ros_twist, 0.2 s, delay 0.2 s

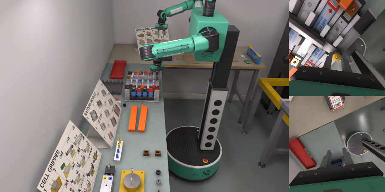R 354 -506 350, -1 0 -100, -98 21 1, 37. L 389 -67 138, -1 0 -100, -87 -50 1, 27. Base. Camera 446 1632 1056, 2 -84 -55, -100 -4 1

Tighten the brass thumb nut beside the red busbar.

right_twist: {linear: {x: 0.000, y: 0.000, z: 0.000}, angular: {x: 0.00, y: 0.00, z: 0.00}}
right_gripper: {position: 0.037}
left_twist: {linear: {x: -0.002, y: -0.001, z: 0.000}, angular: {x: 0.00, y: 0.00, z: -0.12}}
left_gripper: {position: 0.018}
cmd_vel: {linear: {x: 0.000, y: 0.000}, angular: {z: 0.00}}
